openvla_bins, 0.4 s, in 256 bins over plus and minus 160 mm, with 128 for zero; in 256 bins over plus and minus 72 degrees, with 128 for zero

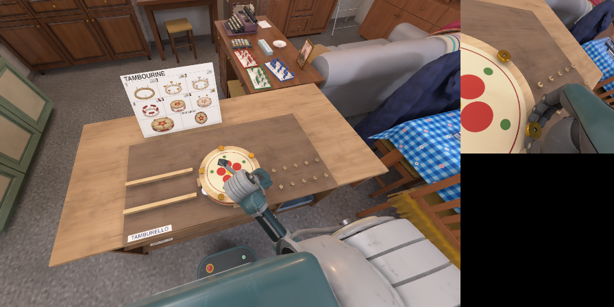R 97 125 685, 0 54 84, 75 -56 35, 18, tips 15 30 124, 24 63 125, 7 64 126, -10 43 56, -22 42 51. Base. Camera 723, 0 -54 -84

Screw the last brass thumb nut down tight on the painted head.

128 128 127 128 114 106 65 128 122 129 128 132 128 128 132 129 128 128 128 128 128 128 128 128 128
